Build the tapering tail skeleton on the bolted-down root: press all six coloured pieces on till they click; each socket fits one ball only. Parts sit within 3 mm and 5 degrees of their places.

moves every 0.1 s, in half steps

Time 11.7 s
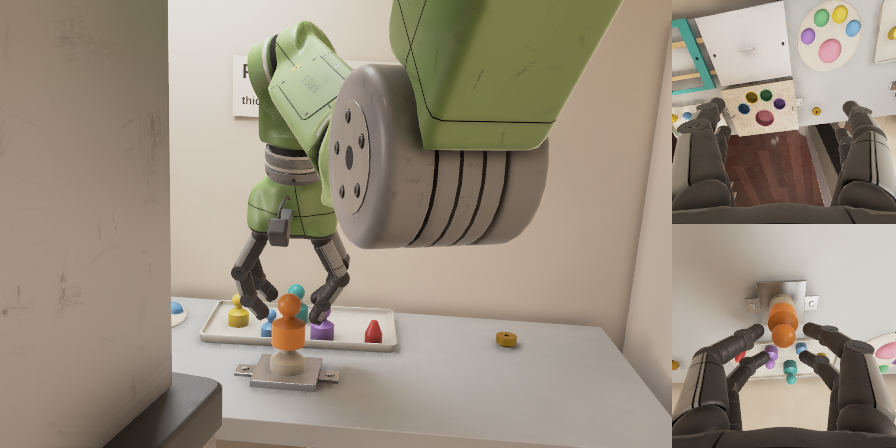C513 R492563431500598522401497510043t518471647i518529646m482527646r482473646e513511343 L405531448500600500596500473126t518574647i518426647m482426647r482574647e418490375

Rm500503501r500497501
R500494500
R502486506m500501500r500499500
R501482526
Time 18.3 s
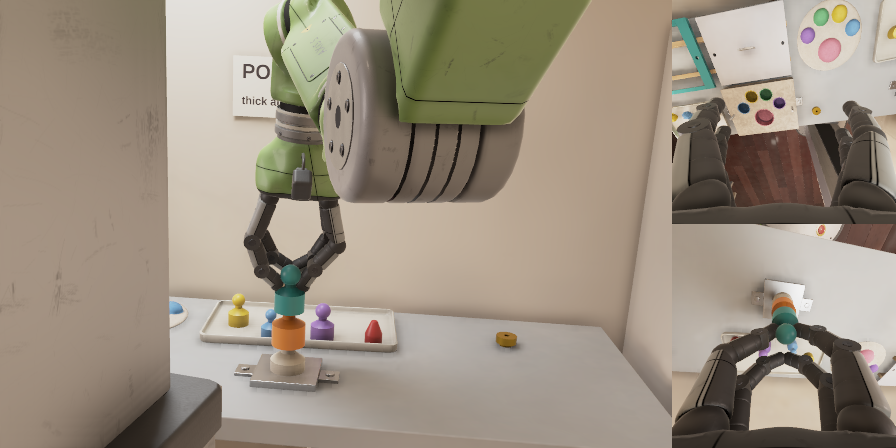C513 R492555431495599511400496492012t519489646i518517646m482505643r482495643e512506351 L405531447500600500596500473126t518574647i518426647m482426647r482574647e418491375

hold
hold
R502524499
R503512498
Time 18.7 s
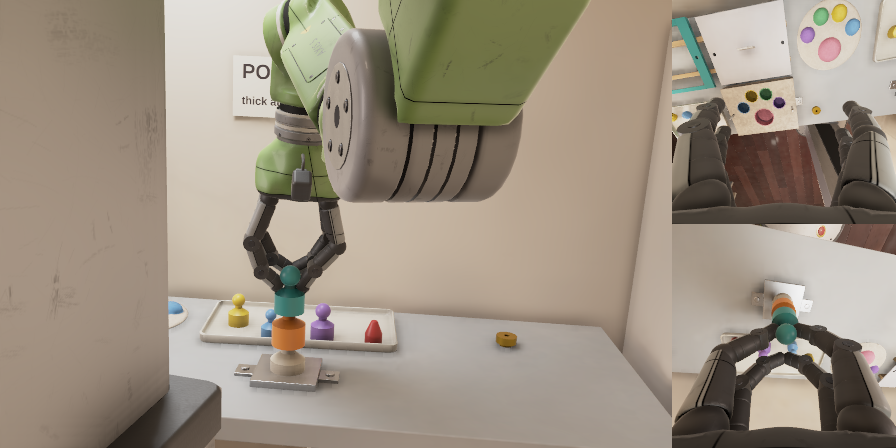C513 R491555431495599510400496492012t519489645i518517646m482505643r482495643e512506351 L405531447500600500596500473126t518574647i518426647m482426647r482574647e418491375

R503504498
R500498497
R500496497
hold
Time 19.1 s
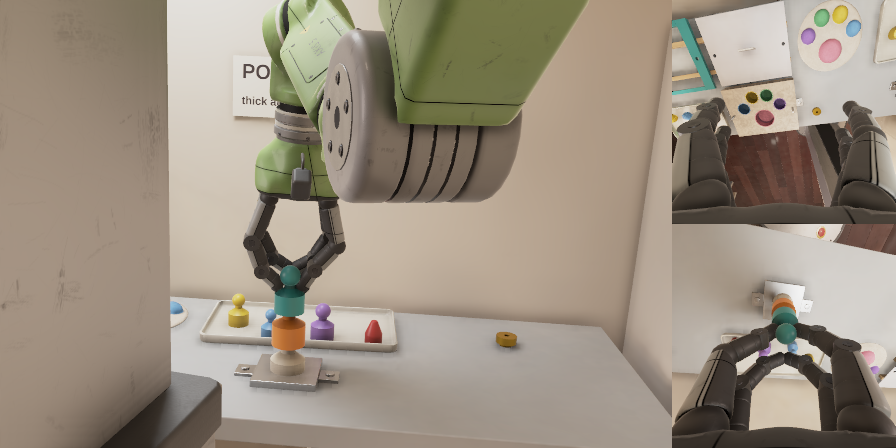C513 R491555431495599510400496492012t519489646i518517646m482505643r482495643e512506351 L405531448500600500596500473126t518574647i518426647m482426647r482574647e418491375

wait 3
Rt500511496i500484494m500489495r500511495
Rt500501500i500499500m500499500r500501500
Rt500499500i500501500m500501500r500499500
Rt500498500i500501500m500501500r500499500
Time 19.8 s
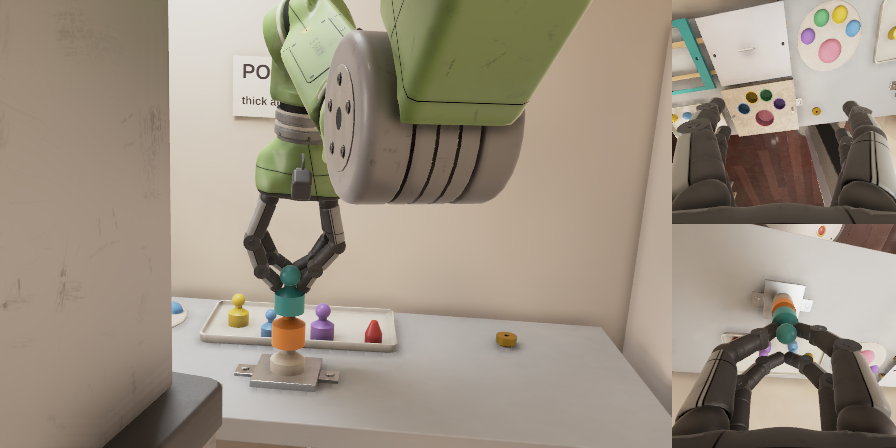C513 R492555431495599511400496492015t519487647i518519647m482507644r482493644e512506350 L405531448500600500596500473126t518574647i518426647m482426647r482574647e418491375

Rt500498499i500502499m500502499r500498499
Rt500498499i500502499m500502499r500498499
Rt500490499i500509499m500512501r500488501
Rt500486500i500513500m500518502r500482502
Rt500488501i500510501m500517503r500483503
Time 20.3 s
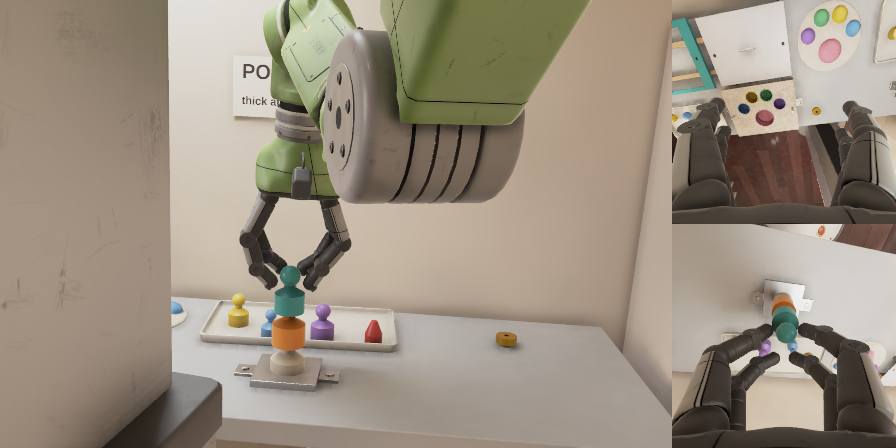C513 R492554431495599511400496492032t518478646i518526646m482516644r482484644e512506350 L405531448500600500596500473126t518574647i518426647m482426647r482574647e418491375

Rt500494501i500504501
Ri500499500m500505501r500495501
Ri500497500m500503501r500497501
R503496500
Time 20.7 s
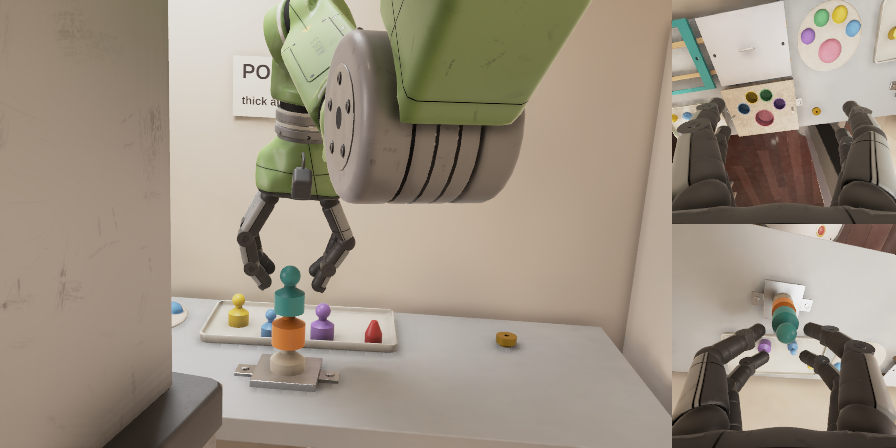C513 R492554431495599511400496492042t518472647i518529646m482527646r482473646e512506350 L405531448500600500596500473126t518574647i518426647m482426647r482574647e418491375

R505488507r500499500
R510492525499500498500
R517504549495500496500
R525522570491500497500
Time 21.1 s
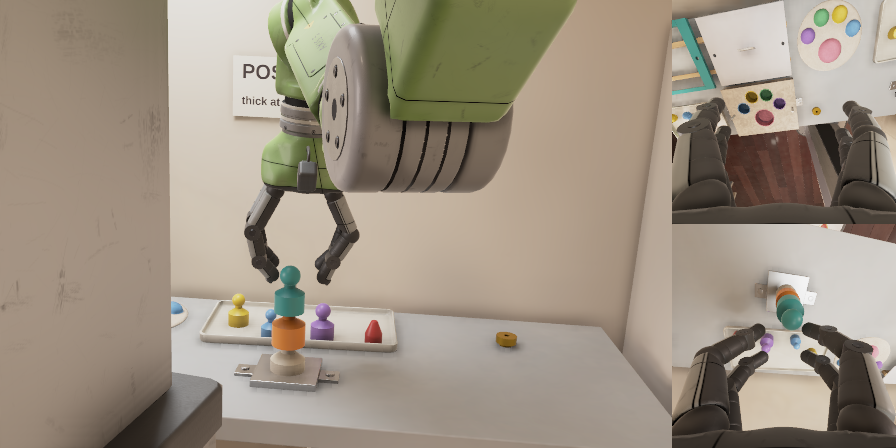C513 R493554436496599509400497492040t518472647i518528647m482528647r482472646e511505356 L405531448500600500596500473126t518574647i518426647m482426647r482574647e418491375

R530534584488500496500
R530538581489500495500
R525536568492500496500
R518530543495500496500
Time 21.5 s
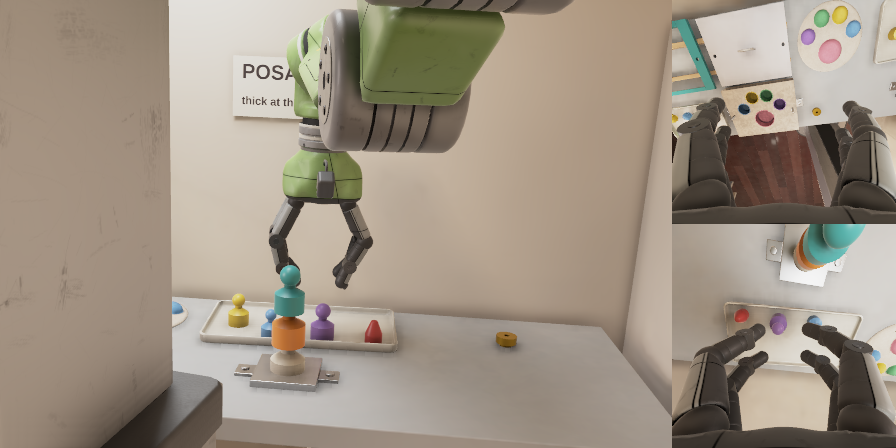C513 R499561453499600501400499493040t518472647i518528647m482528647r482472646e510501375 L405531448500600500596500473126t518574647i518426647m482426647r482574647e418491375

R510524522
R505516507
hold
hold
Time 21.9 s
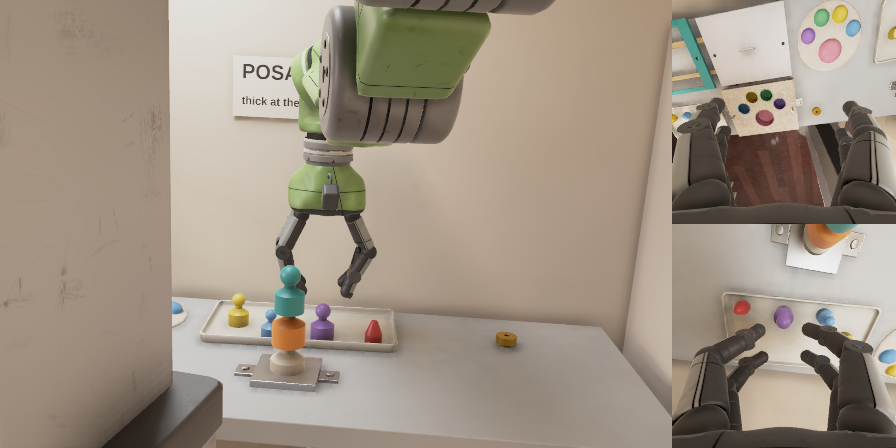C513 R500565456500600500400500492040t518472647i518528647m482528647r482472646e510501379 L405531448500600500596500473126t518574647i518426647m482426647r482574647e418491375

hold
hold
hold
hold
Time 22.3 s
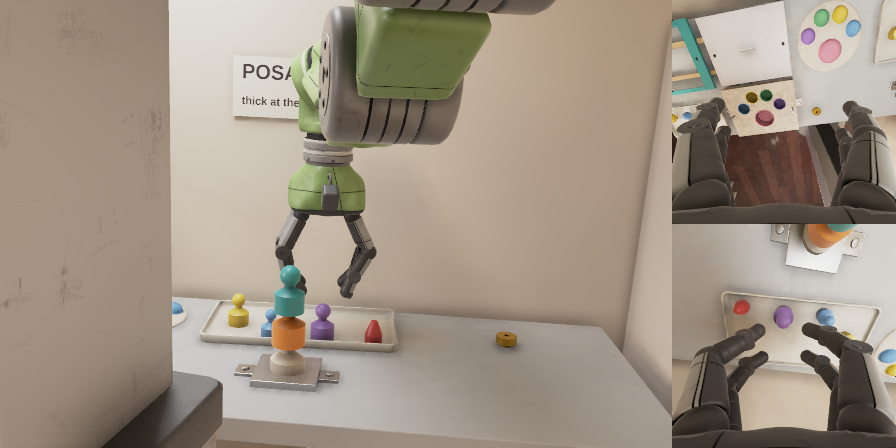C513 R500565456500600500400500492040t518472647i518528647m482528647r482472646e510501379 L405531448500600500596500473126t518574647i518426647m482426647r482574647e418491375

R500510497t500503500i500497500m500497500r500502500
R500520497t500505500i500495500m500494500r500505500
R500528497t500505500
R502528499t500505500i500495500m500494500r500505500
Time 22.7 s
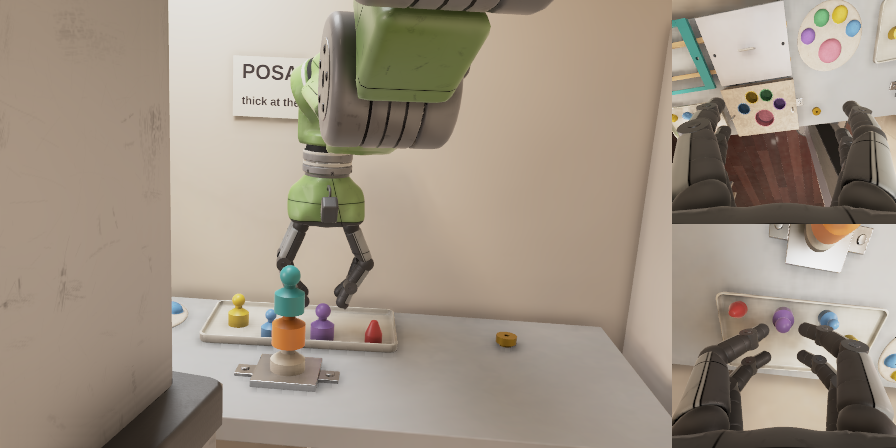C513 R500569456500600500400500492031t518477647i518524647m482523647r482476646e510502379 L405531448500600500596500473126t518574647i518426647m482426647r482574647e418491375

R502528496t500505500i500495500m500494500r500505500
R500520497t500505500i500495500m500494500
R500510497t500505500i500495500m500494500r500504500
Rt500505500i500495500m500494500r500504500
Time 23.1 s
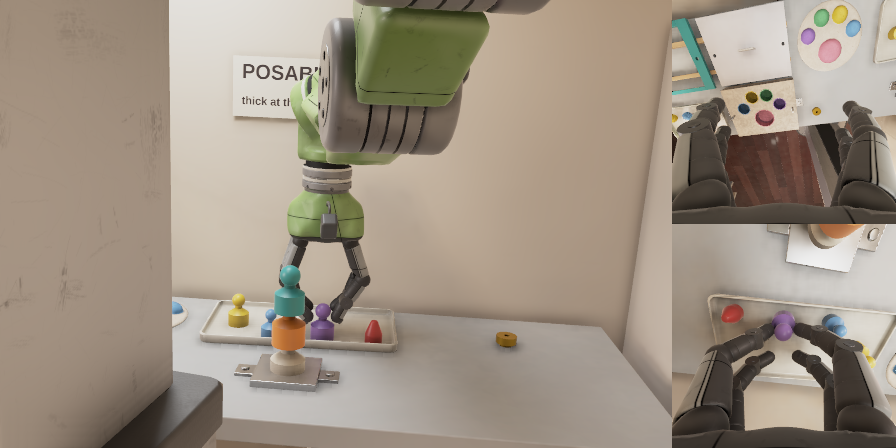C513 R500573456500600500400500492019t519483647i518518647m482516647r482481646e510503379 L405531448500600500596500473126t518574647i518426647m482426647r482574647e418491375

Rt500505500i500495500m500494500r500504500
Rt500505500i500495500m500495500r500504500
R502500499t500505500i500495500r500504500
Rt500500499i500500499r500504501
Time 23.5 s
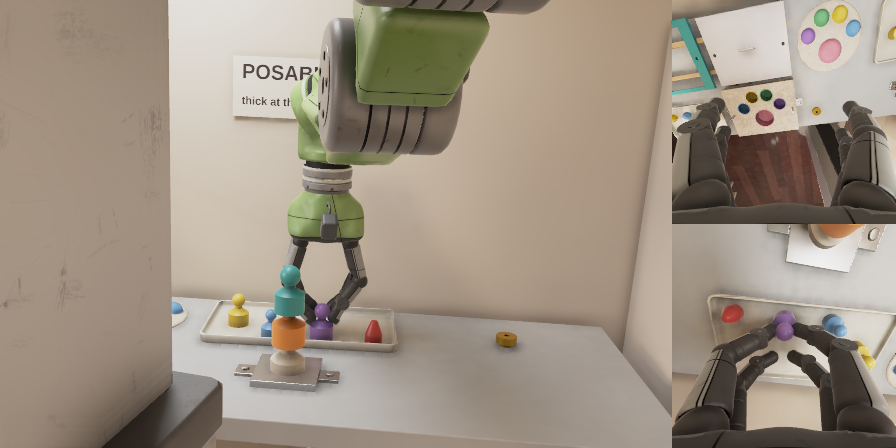C513 R500573456500600500400500492013t519487647i518515647m482511647r482486646e510503379 L405531448500600500596500473126t518574647i518426647m482426647r482574647e418491375

Rt500499499i500500499r500505500
R500498497t500506498i500492497m500493497r500505498
R500486497t500515494i500480492m500482491r500515492
R500472497t500522490i500470485m500473484r500524486
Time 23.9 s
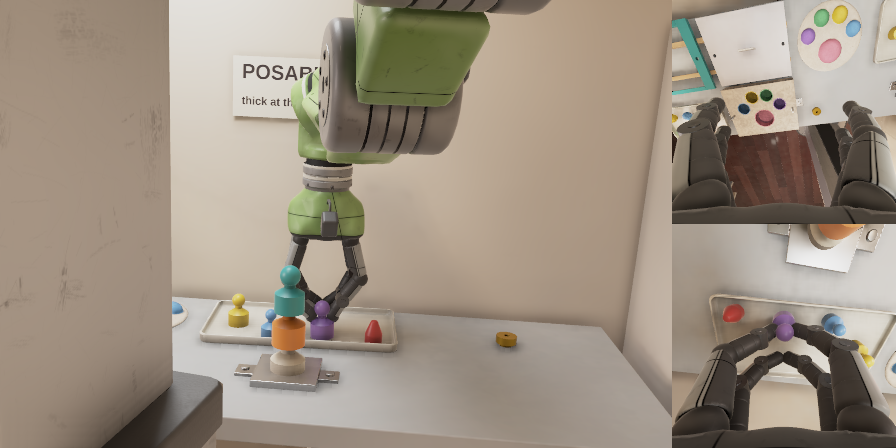C513 R500572456500600500400500493010t519488646i518514646m482504644r482492644e510503379 L405531448500600500596500473126t518574647i518426647m482426647r482574647e418491375

R500446497t500522489i500468483m500475485r500524486
R500424497501500502500m500477486r500522487
R498408490500500503500m500478487
R493404480
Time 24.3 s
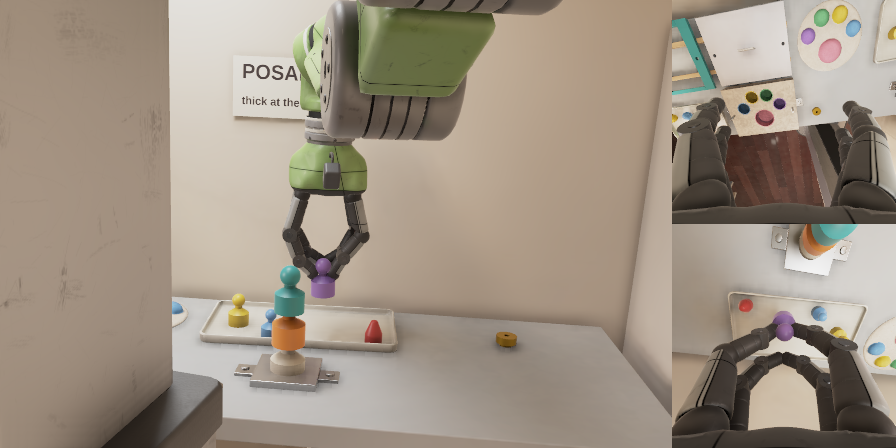C513 R500556455499600501400499493009t518489646i518514646m482503643r482493644e510500378 L405531448500600500596500473126t518574647i518426647m482426647r482574647e418491375

R488410462500500503500
R480422443500500503500
R472442425498500504500
R469462417
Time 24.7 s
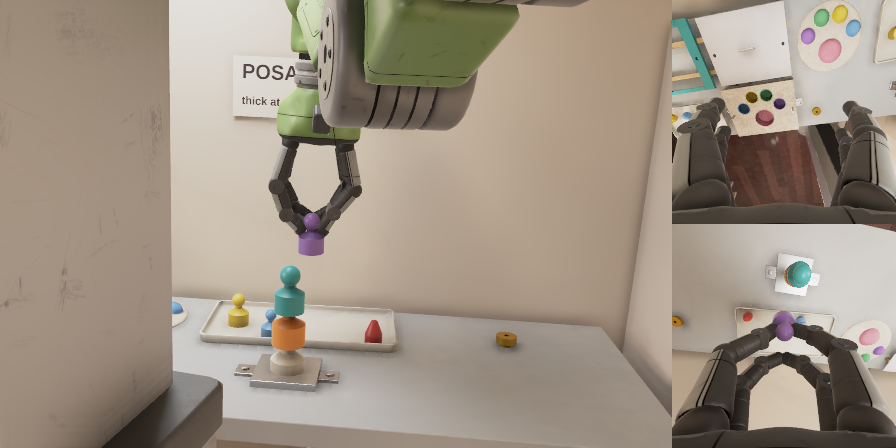C513 R495542443497600501400497493009t518489646i518514646m482503643r482493644e510498370 L405531448500600500596500473126t518574647i518426647m482426647r482574647e418491375

R472478422
R478488437
R486500459
R493508476
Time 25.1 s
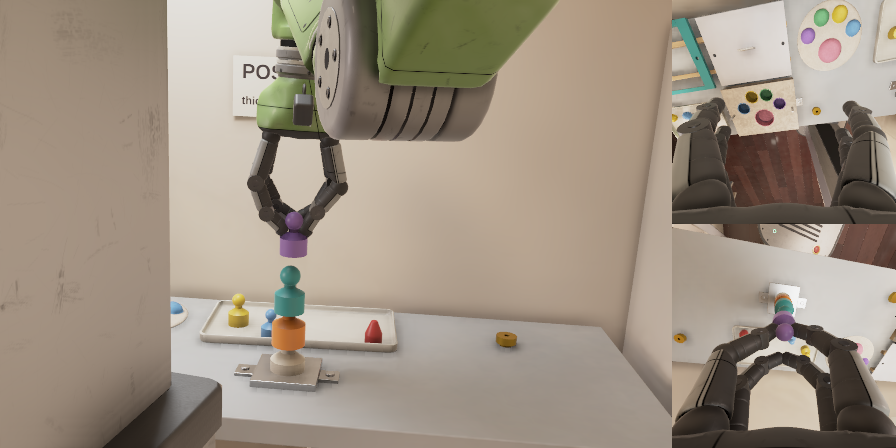C513 R491540432497600501400497493009t518489646i518514646m482503643r482493644e510498359 L405531448500600500596500473126t518574647i518426647m482426647r482574647e418491375

R498508490
hold
hold
hold
hold
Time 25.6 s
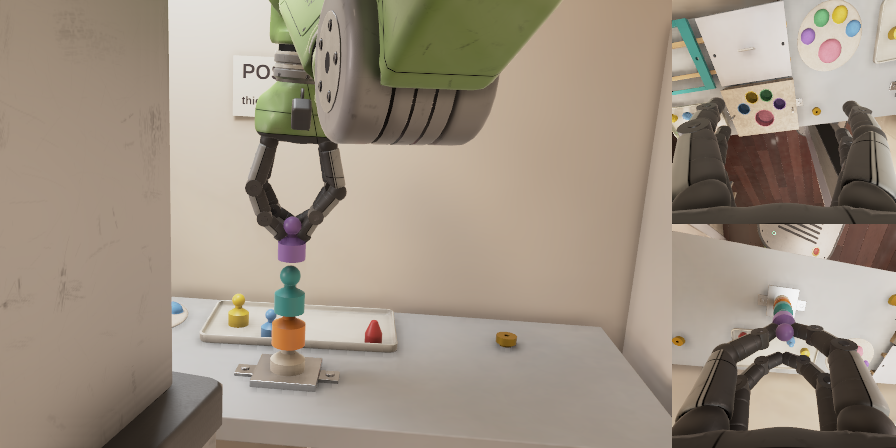C513 R491541431497600500400497493009t518489646i518514646m482503643r482493644e510499359 L405531448500600500596500473126t518574647i518426647m482426647r482574647e418491375

R500508497497500502500
R499516498
R499520498498500504500
R499520498
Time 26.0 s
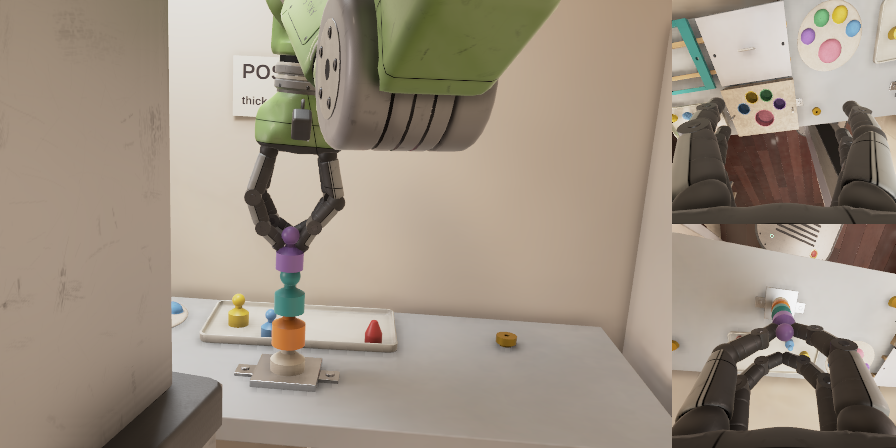C513 R491545431495600498400494493009t518489646i518514646m482503643r482493644e510500359 L405531448500600500596500473126t518574647i518426647m482426647r482574647e418491375

R502520496
R500520497
R500522497
R500522497
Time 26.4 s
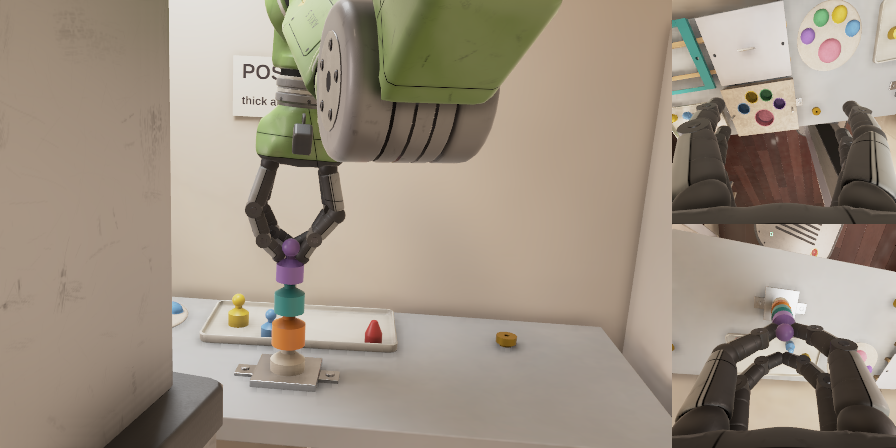C513 R491547431494600499400494493009t519489646i518514646m482503643r482493644e510502359 L405531447500600500596500473126t518574647i518426647m482426647r482574647e418491375

R499530496
R500538497
Rt500520490i500471485m500480488r500520489
Rt500516493i500478490m500486492r500514493
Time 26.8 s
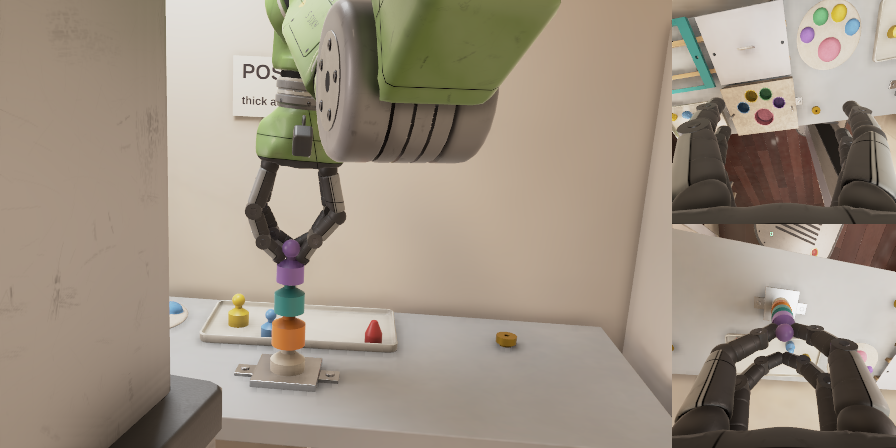C513 R491548431495600498400494493010t519488646i518514646m482503643r482493644e510502360 L405531447500600500596500473126t518574647i518426647m482426647r482574647e418491375

R501524494500500500500t500514495i500481492m500489495r500511495
R501512494i500479492m500488494r500512495
R500502497t500516494i500478491m500486493r500514493
R499498496i500477490m500485492r500515492
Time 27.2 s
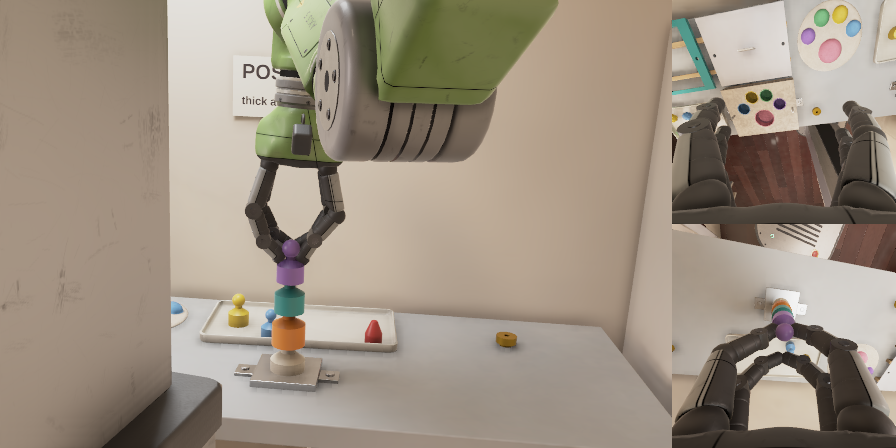C513 R491548431495600497400495492010t519488646i518514646m482503644r482492644e510502359 L405531448500600500596500473126t518574647i518426647m482426647r482574647e418491375

R499496496t500517492i500475488m500484491r500517491
Rt500518491i500474487m500483490r500518491
Rt500519491i500473486m500482489r500519490
Rt500520490i500472485m500481488r500520489
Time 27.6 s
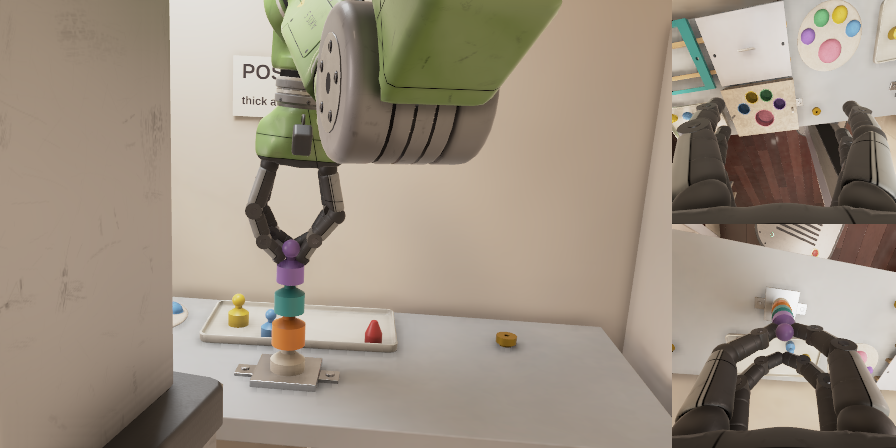C513 R491547431495600498400495492009t519488646i518514646m482503643r482492644e510502359 L405531448500600500596500473126t518574647i518426647m482426647r482574647e418491375

Rt500521490i500471485m500480488r500521489
Rt500521489i500470484m500479487r500522488
Rt500522489i500469483m500478487r500522487
hold
Rt500517492i500476488m500483490r500517491
Rt500506498i500491497m500494497r500506498
Rt500499500i500501500m500501500r500499500
Rt500498500i500501500m500501500r500499500
R500498497i500502500m500502500r500498500
Rt500498500i500502500m500502500r500498500
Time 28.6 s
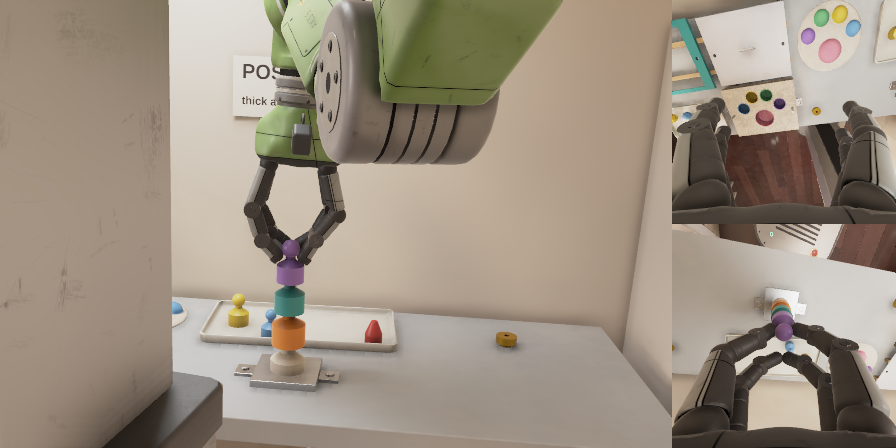C513 R491547431495600499400495492014t519485647i518516647m482505644r482490644e510502358 L405531448500600500596500473126t518574647i518426647m482426647r482574647e418491375

Rt500495499i500506499m500508500r500494500
Rt500488499i500510499m500516501r500487501
Ri500510500m500518503r500486502
Rt500493500i500506500m500514502
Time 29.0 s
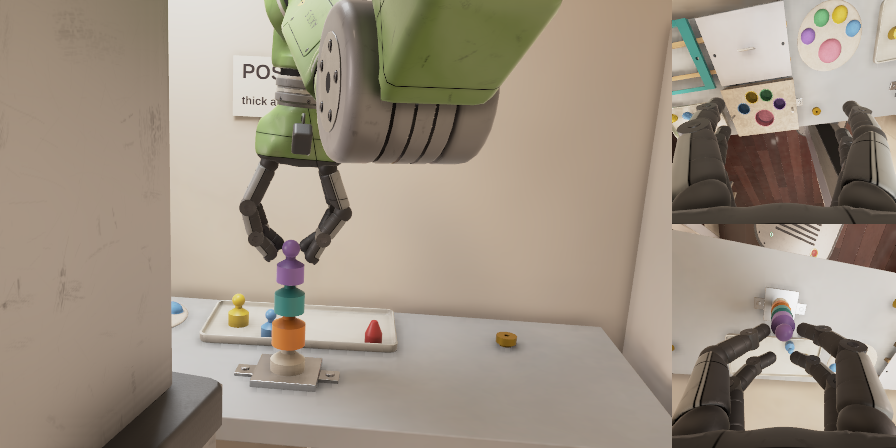C513 R491547431495600498400494492032t519476646i518524646m482518645r482480645e510502359 L405531448500600500596500473126t518574647i518426647m482426647r482574647e418491375

Rm500508501r500494501
hold
R502498499m500502500
R498494504
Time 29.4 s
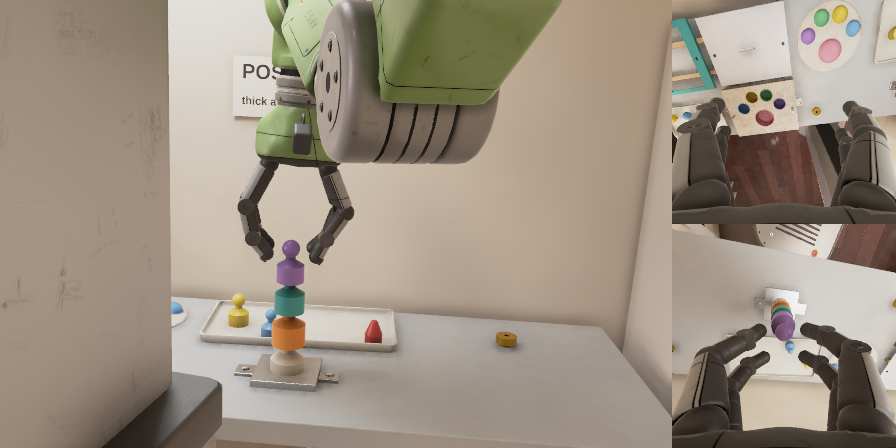C513 R491547431495600498400494492037t519473646i518526646m482525646r482474646e510502359 L405531448500600500596500473126t518574647i518426647m482426647r482574647e418491375

R491490516
R479500539503500498500
R467516565505500497500e482490554 Le500502500
R457530581508500497500
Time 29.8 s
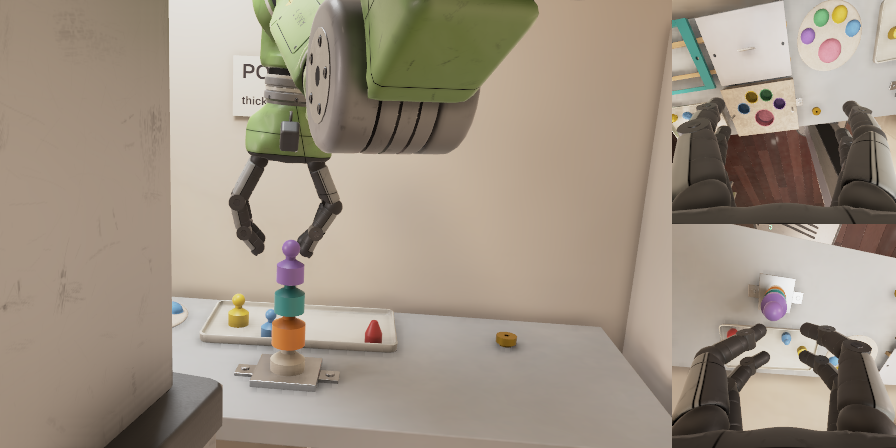C513 R487548439496600500400496492037t519473646i518526646m482526646r482474646e508500366 L405531448500600500596500473126t518574647i518426647m482426647r482574647e418491375

R454538588512500496500
R452546589515500497500
R456548587513500498500
R463550572512500499500
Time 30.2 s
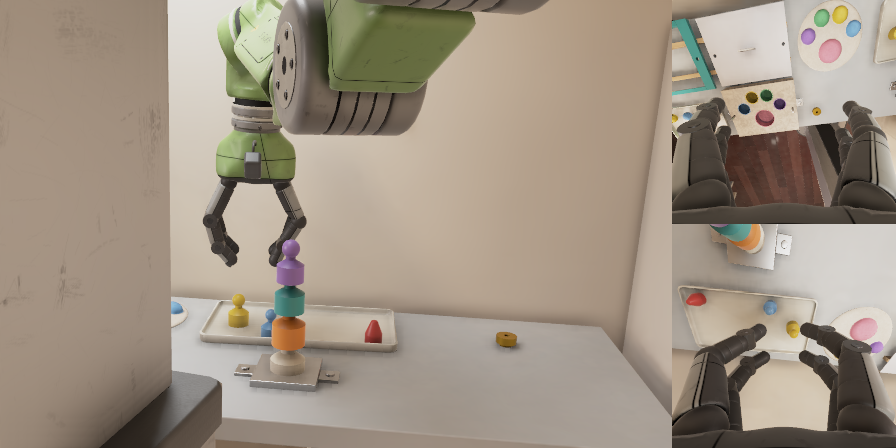C513 R477557457499600506400499492037t519473646i518526646m482526646r482474646e502499380 L405531448500600500596500473126t518574647i518426647m482426647r482574647e418491375

R472548554509500499500
R483540529
R494528512
R500516500
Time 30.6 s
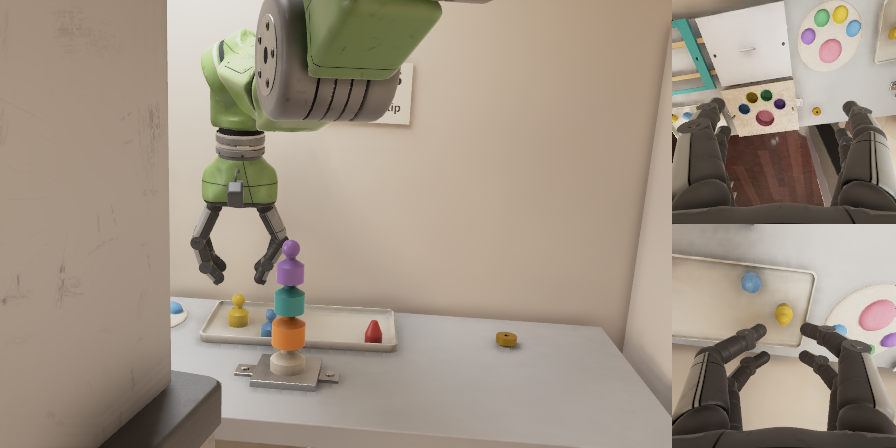C513 R473565465499600509400500492037t519473646i518526646m482526646r482474646e498498386 L405531448500600500596500473126t518574647i518426647m482426647r482574647e418491375

hold
hold
hold
hold
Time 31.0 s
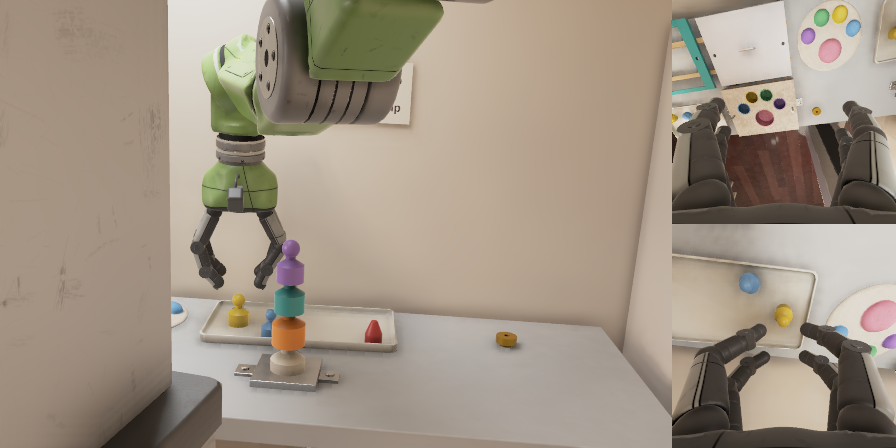C513 R473566465499600510400500492037t519473646i518526646m482526646r482474646e499499386 L405531448500600500596500473126t518574647i518426647m482426647r482574647e418491375

R502508499t500504500i500496500m500496500r500504500
R503518498
R503524498t500504500i500496500r500504500
R500524497t500504500i500496500m500496500r500504500
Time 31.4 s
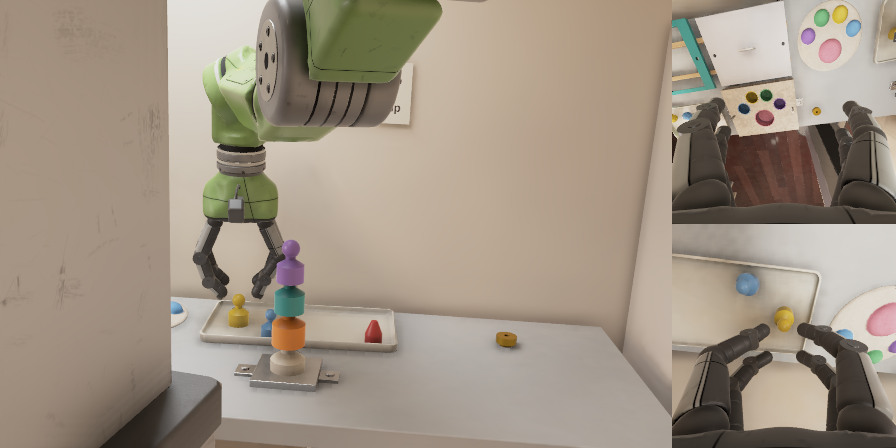C513 R473570465499600510400500492029t519478646i518522646m482522646r482478646e499499386 L405531448500600500596500473126t518574647i518426647m482426647r482574647e418491375

R500522497t500504500i500496500r500504500
R500518497t500504500i500496500m500496500r500504500
R502510499t500504500i500496500m500496500r500504500
Rt500504500i500496500r500504500
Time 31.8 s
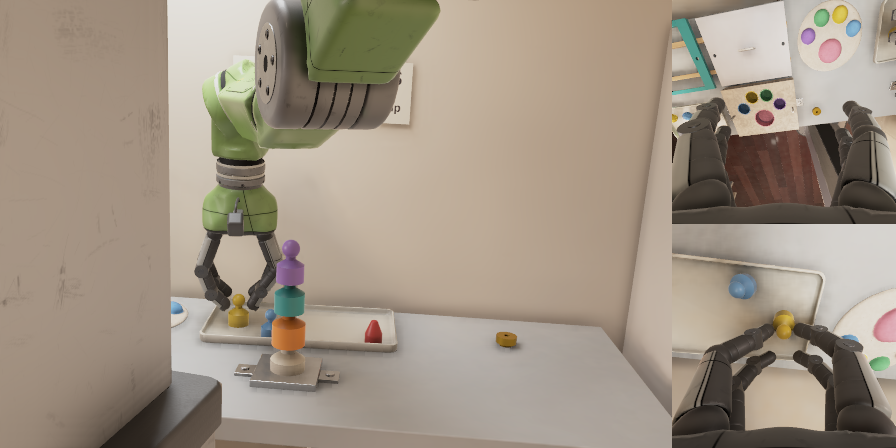C513 R473573465499600510400500492019t519483646i518518646m482518646r482483646e498500386 L405531448500600500596500473126t518574647i518426647m482426647r482574647e418491375

Rt500504500i500496500m500496500r500504500
Rt500504500i500496500m500496500r500504500
Rt500504500i500496500r500504500
Rt500504500i500495500m500496500r500504500
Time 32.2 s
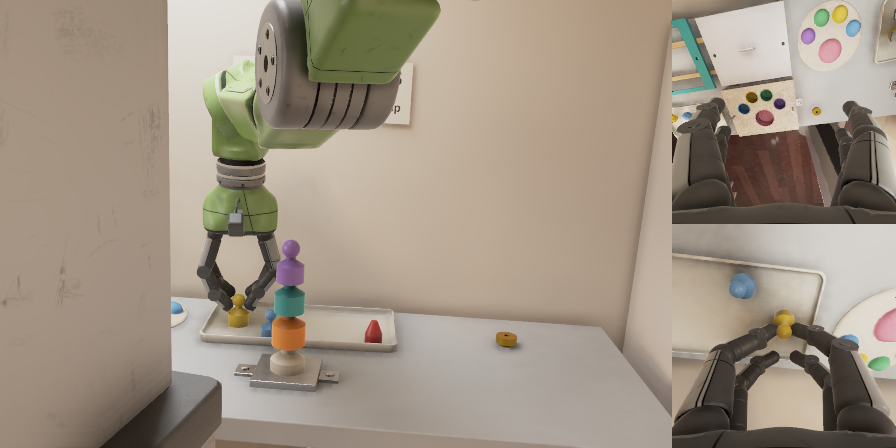C513 R473573465499600510400500492012t519487647i518515647m482514646r482487646e498500386 L405531448500600500596500473126t518574647i518426647m482426647r482574647e418491375

Rt500499500i500501500m500496500r500504500
R500498497t500501500i500498499m500501500r500501500
R500488497t500509497i500487495m500490496r500510496
R502472496t500517492i500475488m500480489r500520489
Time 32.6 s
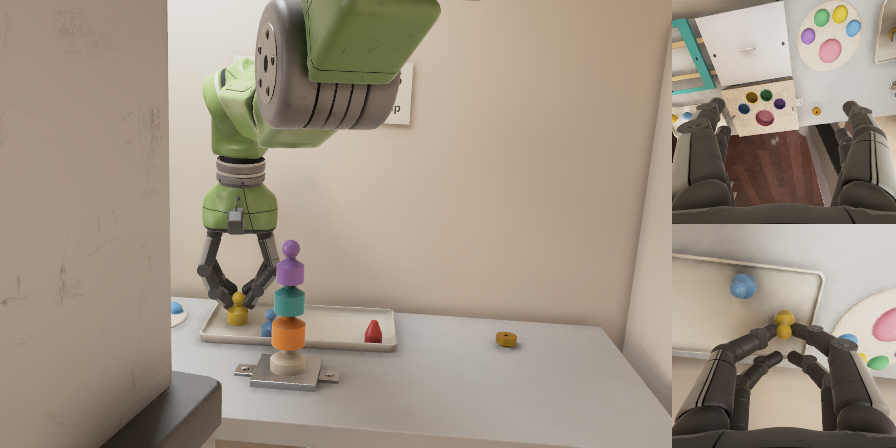C513 R473572465499599510400500492009t519488647i518513646m482509644r482493645e498500386 L405531448500600500596500473126t518574647i518426647m482426647r482574647e418491375

R506444488500498500500t500522489i500469483m500473485r500527484
R513424476498496501500t500520489m500479488r500522487
R519414460497492502500t500520489i500470483m500478488
R524416447497490502500
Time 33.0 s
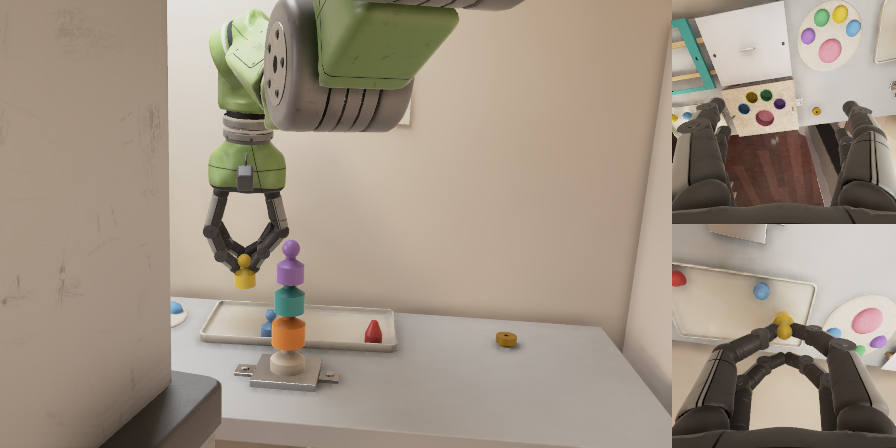C513 R476557460498600509401499488008t519489646i518513646m482506643r482496643e501500382 L405531448500600500596500473126t518574647i518426647m482426647r482574647e418491375

R530420438497488502500t500520490i500470484
R534426433496488501500
R536430429494488502500
R536434426494490502500
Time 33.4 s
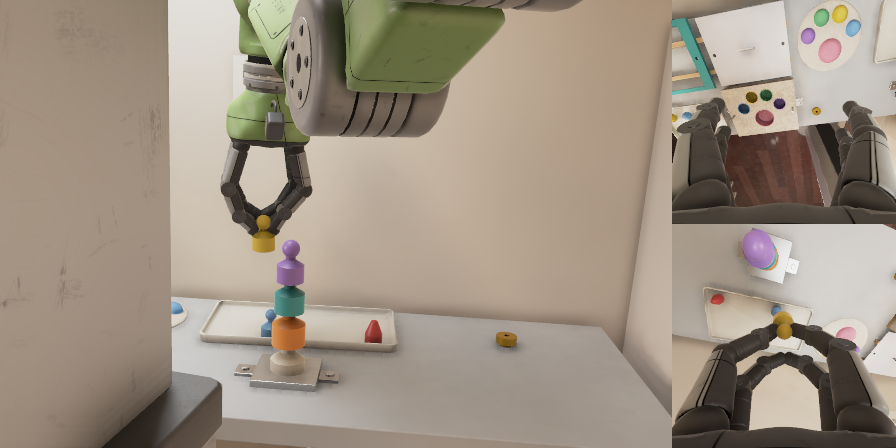C513 R483542446495600507402497480008t519489646i518513646m482506643r482495643e505499371 L405531448500600500596500473126t518574647i518426647m482426647r482574647e418491375

R536438426494490502500
R534446430496492501500
R529462441496494501500
R524480451
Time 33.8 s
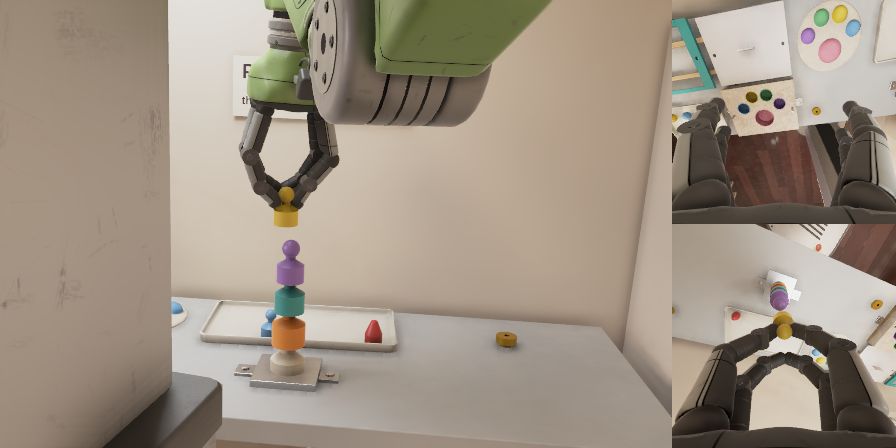C513 R489533434494600505403495475008t519489646i518513646m482506643r482495643e509496361 L405531448500600500596500473126t518574647i518426647m482426647r482574647e418491375

R517500471
R506512488
R500512497
hold
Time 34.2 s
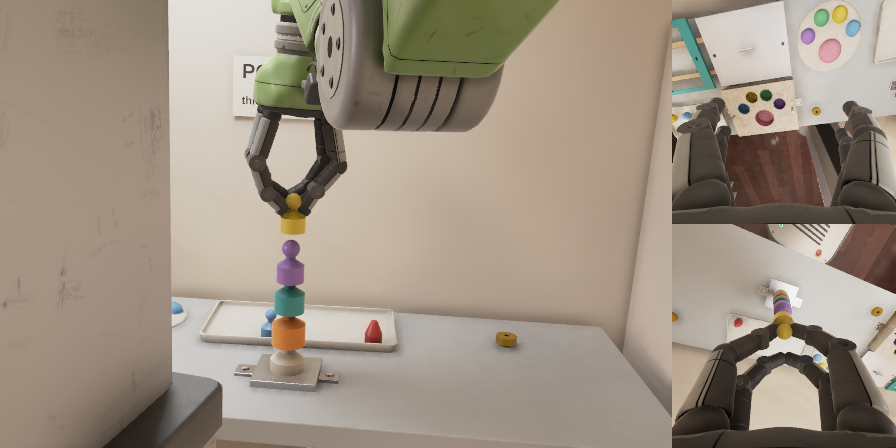C513 R490534431494600504403495475008t519489646i518513646m482506643r482495643e510497358 L405531448500600500596500473126t518574647i518426647m482426647r482574647e418491375

hold
hold
hold
R500508497498500501500
